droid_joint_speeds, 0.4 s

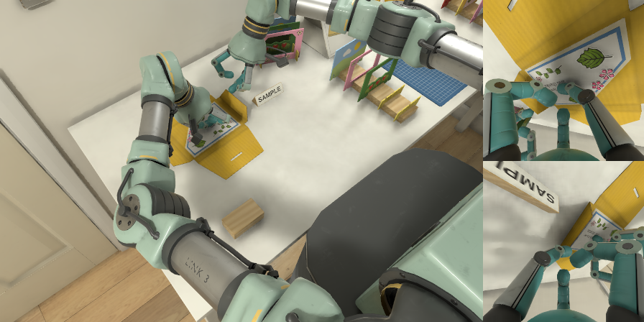R joints 75 15 -72 46 -115 95 84, 642 -74 840, -3 44 -90, -7 90 44, 15, tips 0 7 143, 17 9 108, -17 10 108. L joints 62 14 -56 64 -141 100 103, 608 28 813, 3 -39 -92, -6 92 -39, 12, tips 0 -3 145, 16 -9 108, -17 -10 108. Torso joints 330. Base. Camera 116 297 1496, 43 -32 -84, -61 -79 -1

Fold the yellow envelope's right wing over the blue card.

[-0.02, -0.08, 0.00, -0.03, -0.01, -0.05, 0.06, 0.91, 0.000, -0.005, 0.005, 0.000, 0.000, 0.000, 0.000, 0.000, 0.000, 0.00, 0.00, 0.00, 0.00, 0.00, 0.00, 0.00, 0.79, 0.000, 0.006, 0.001, 0.000, 0.000, 0.000, 0.000, 0.000, 0.000, 0.000, 0.000, 0.000, 0.000]
